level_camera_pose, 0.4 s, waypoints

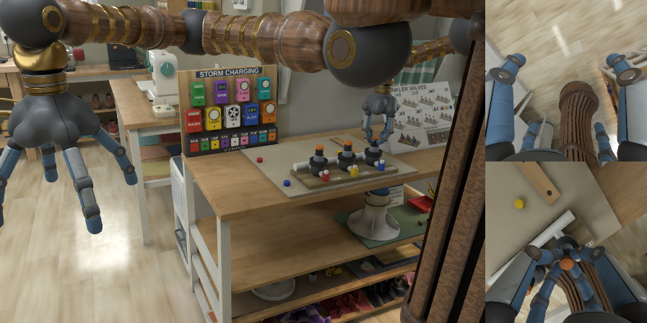R 513 500 1338, 0 100 0, 46 0 -89, 23, tips 0 -21 178, 22 0 179, 0 21 179, -20 0 179. L -292 312 551, 0 100 0, -65 1 76, 195, tips 0 110 179, 110 0 179, 0 -110 179, -110 0 179. Camera 639, 0 41 91, 100 0 0
R628625585500600500546500411023t500500500i500500500m500500500r500500500 L427578388500600500435501576195t500500500i500500500m500500500r500500500

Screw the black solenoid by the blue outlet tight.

R628625585500600500487500401008t500509496i485500493m501488494r513501493
